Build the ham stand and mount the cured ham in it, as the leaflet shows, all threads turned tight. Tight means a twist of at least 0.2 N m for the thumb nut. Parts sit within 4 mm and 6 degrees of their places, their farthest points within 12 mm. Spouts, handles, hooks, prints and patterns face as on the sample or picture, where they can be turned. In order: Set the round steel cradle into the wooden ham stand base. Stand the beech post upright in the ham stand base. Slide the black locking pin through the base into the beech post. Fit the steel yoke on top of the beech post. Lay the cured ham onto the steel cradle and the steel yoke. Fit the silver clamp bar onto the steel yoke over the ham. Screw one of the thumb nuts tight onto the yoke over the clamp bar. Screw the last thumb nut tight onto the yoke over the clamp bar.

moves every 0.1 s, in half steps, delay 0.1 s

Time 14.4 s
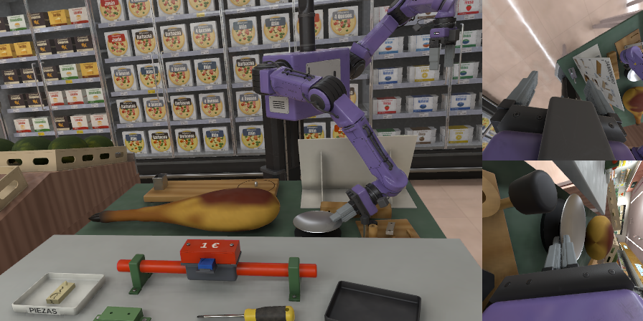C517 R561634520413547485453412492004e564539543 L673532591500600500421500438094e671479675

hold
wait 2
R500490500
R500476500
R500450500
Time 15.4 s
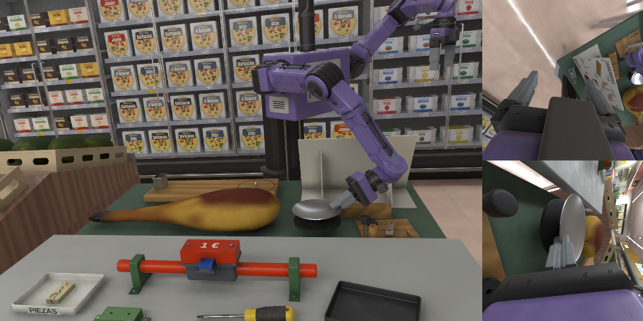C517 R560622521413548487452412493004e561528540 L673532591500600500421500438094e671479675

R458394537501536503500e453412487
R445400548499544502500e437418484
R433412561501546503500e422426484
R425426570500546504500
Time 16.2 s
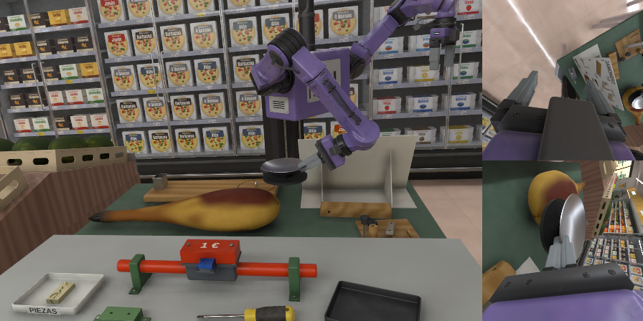C517 R536594543419549534455413519004e528502534 L674532591500600500421500438094e671479675

R409494602503546503500
R412506606502546505500
R419514609502546505500
R426524612503548503500
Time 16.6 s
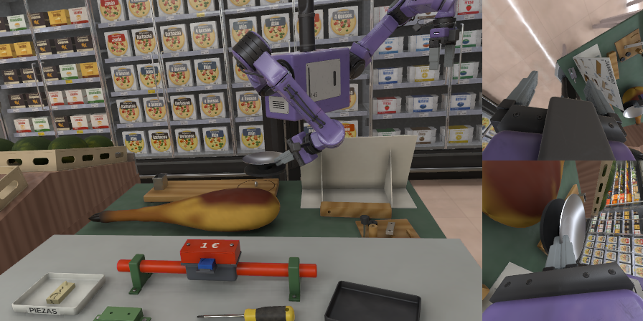C517 R522594559430549553461413529004e509503535 L673532591500600500421500438094e671479675

R434532613503548503500
R447542614503546503500
R460548614503546503500e418546539
R476554612503546503500
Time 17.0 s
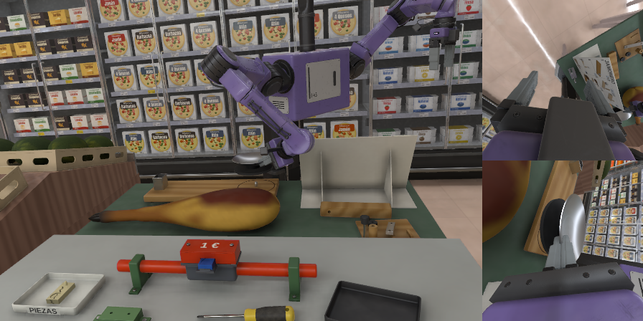C517 R510602581451548573473412540004e481512543 L673532591500600500421500438094e671479675

R490554606503544503500
R498546586505536504500
R500532561504526502500
R499518532504514502500
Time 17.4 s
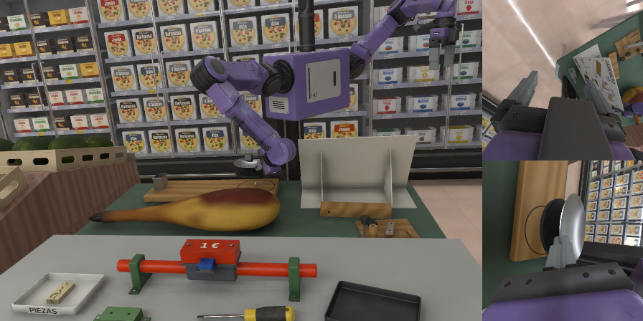C517 R509610596468548582482412544004e475517546 L673532591500600500421500438094e671479675

hold
R500498504
hold
R499496502504500502500
hold
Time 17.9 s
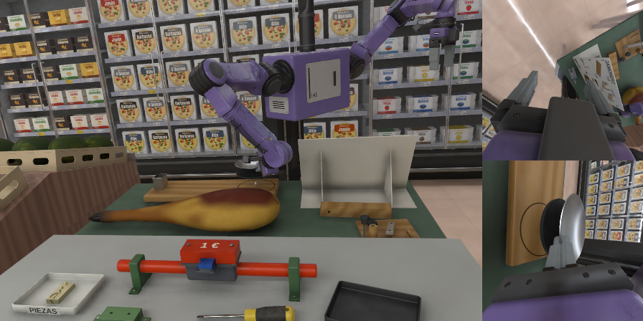C517 R509612599471547583484412545004e474519547 L673532591500600500421500438094e671479675

R500498500
hold
hold
R502504501
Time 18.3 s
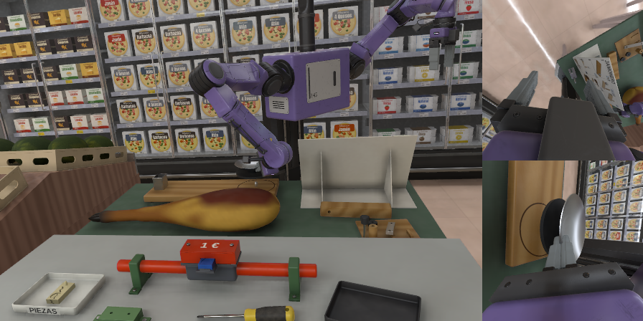C517 R509612599471547584484412544004e474519547 L673532591500600500421500438094e671479675

R501514503
R503528503
R505536504503502503500
R506540502
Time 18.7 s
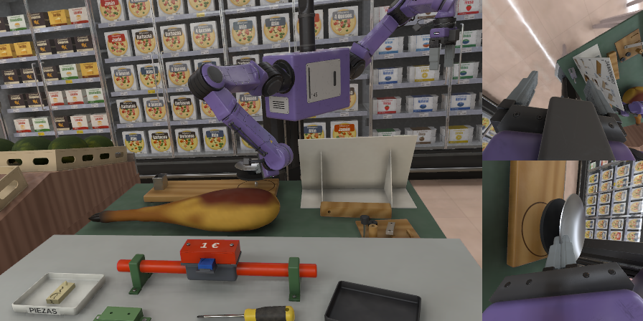C517 R509614599471547583484412544004e472523548 L673532591500600500421500438094e671479675

R504536502
R501532503
R501528503
R501526503
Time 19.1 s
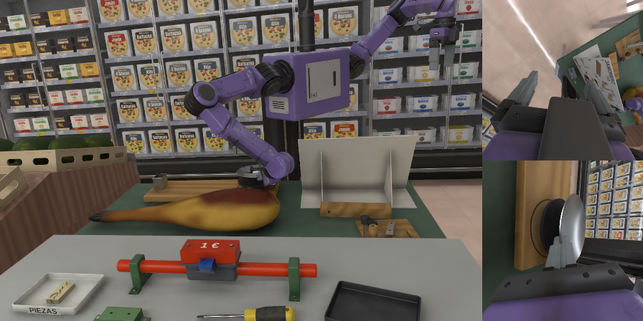C517 R510622599471546584486411544004e465539556 L673532591500600500421500438094e671479675

R500524500
R500518500
R500512500
hold
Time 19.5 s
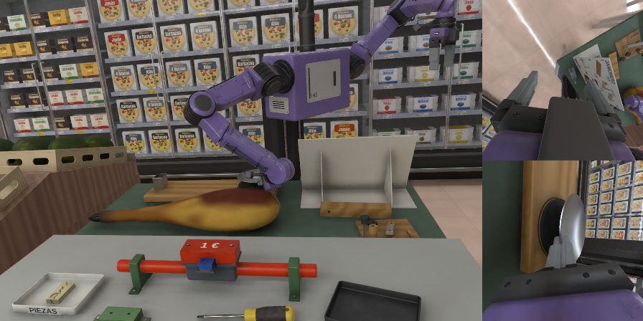C517 R510626599471546584485411543004e464545560 L673532591500600500421500438094e671479675

R500506500
hold
hold
R500504500498500499520
R500500500500500500500
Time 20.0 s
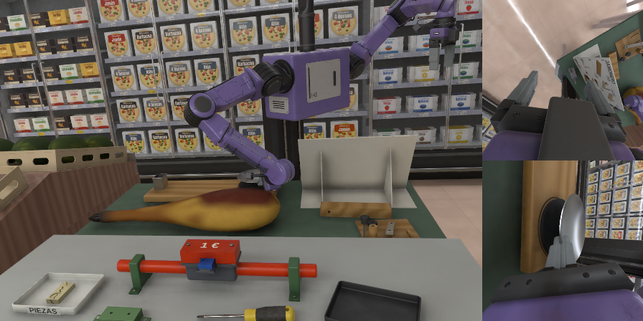C517 R510626599471545584486411543004e464545560 L673532591500600500421500438094e671479675

hold
hold
hold
hold
hold
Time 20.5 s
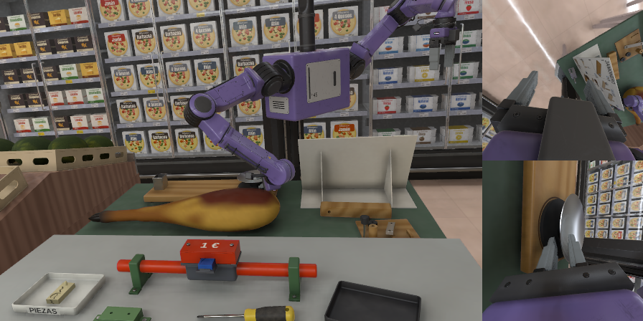C517 R510626599471545584486411543024e464545560 L673532591500600500421500438094e671479675

hold
R504494491
R507486479
R514474462
R517460449
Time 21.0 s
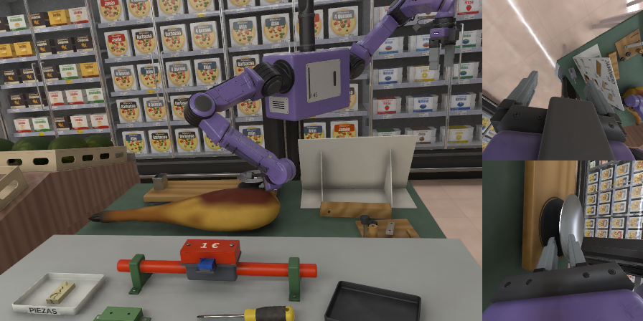C517 R511625597471545584486411543024e464545560 L673532591500600500421500438094e671479675

R515438450
R511416463502500501500e547376431
R507394483e567332429
R505386493e574320453
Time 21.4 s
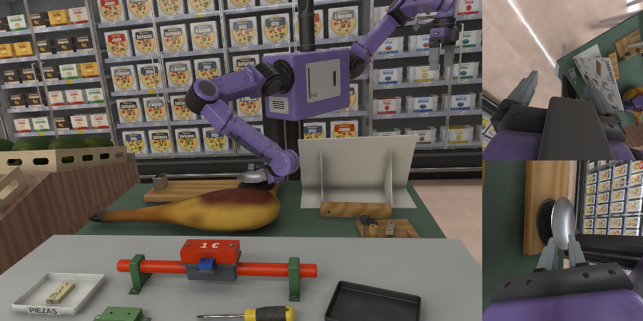C517 R513610589470545584485411542024e471526549 L673532591500600500421500438094e671478675

R503400499e562344483
R499426502e550388500
R498460504e530438502
R497484501e513474501
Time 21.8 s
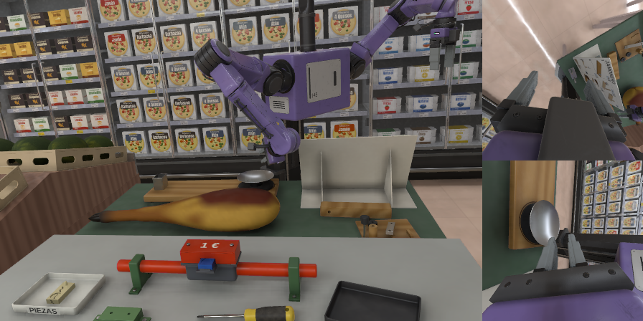C517 R514597589471545584486411543024e480505547 L674532591500600500421500438094e671479675

hold
hold
hold
hold
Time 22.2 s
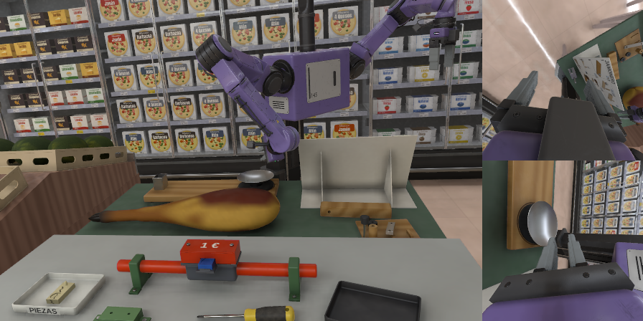C517 R513596589471545585486411542024e481502547 L673532591500600500421500438094e671479675

R497500492496500505500
R490504467490500513500
R480508430479500528500e533480488
R474510391469498543500e555472478
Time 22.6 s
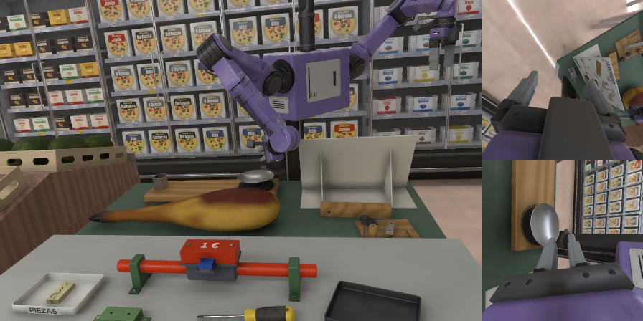C517 R512596584468547582493412547024e484501546 L673532591500600500421500438094e671479675

R477506355457496556500e582466470
R495500328446492562500e604470464
R526492311438490565500
R570490310431488560500
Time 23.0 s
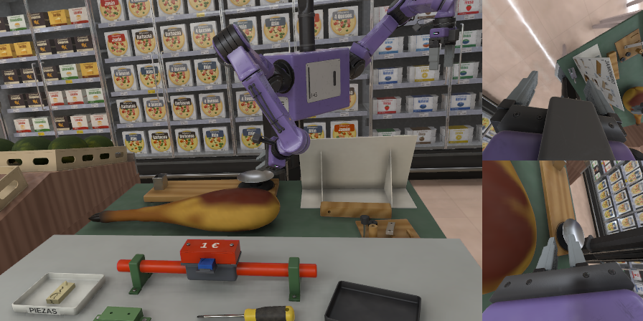C517 R509597559450554568516429568024e495496542 L673532591500600500421500438094e671479675

R619496327430486553500e663516463
R667508362432486543500e670538472
R704524413437486530500e670562483
R723538466445488516500e659574498
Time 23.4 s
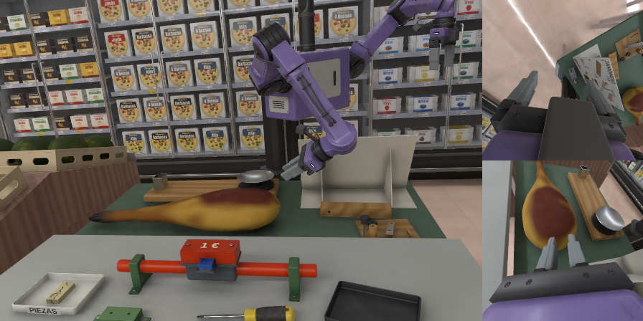C517 R531596530427556539527470592024e523498536 L673532591500600500421500438094e671478675

R723548517456492505500e643582511
R707550555468498497500e624586520
R676546577478502495500e600582525
R639538581486504492500e574568525
